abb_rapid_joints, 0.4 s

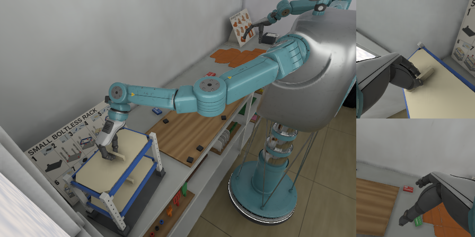R joints 57 91 -54 133 69 -50 67, 412 -301 354, 8 39 -92, 99 -15 2, 96, tips 15 -12 123, 21 106 124, 4 106 125. L joints 60 77 -54 54 46 -82 83, 357 780 285, 1 1 -100, 25 -97 -1, 5, tips 15 -36 125, 22 -56 126, 4 -56 126. Torso joints 406. Base. Camera -159 935 835, 55 -52 -65, -72 -69 -6
T_ROB_R: MoveAbsJ [56.7,90.8,-53.8,133.2,68.5,-50.0,67.1], vmax, fine, tool0;
T_ROB_R: g_MoveTo 96.0;
T_ROB_R: Set_thumb [15.1,-12.0,123.1];
T_ROB_R: Set_index [21.2,105.6,124.3];
T_ROB_R: Set_middle [4.1,106.3,125.3];
T_ROB_L: MoveAbsJ [60.2,77.0,-54.2,53.9,45.5,-81.6,83.0], vmax, fine, tool0;
T_ROB_L: g_MoveTo 5.3;
T_ROB_L: Set_thumb [15.4,-35.9,125.1];
T_ROB_L: Set_index [22.0,-56.5,126.1];
T_ROB_L: Set_middle [3.6,-55.8,126.0];
Set_torso [406.4];
Set_base [0.0,0.0,0.0];

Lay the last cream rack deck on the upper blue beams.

T_ROB_R: Set_thumb [15.0,-12.0,123.1];
T_ROB_L: MoveAbsJ [60.9,75.8,-54.0,52.4,44.4,-83.0,84.5], vmax, fine, tool0;
T_ROB_L: g_MoveTo 0.0;
T_ROB_L: Set_thumb [16.0,-48.2,121.4];
T_ROB_L: Set_index [21.0,-50.8,124.6];
T_ROB_L: Set_middle [4.0,-50.7,123.6];
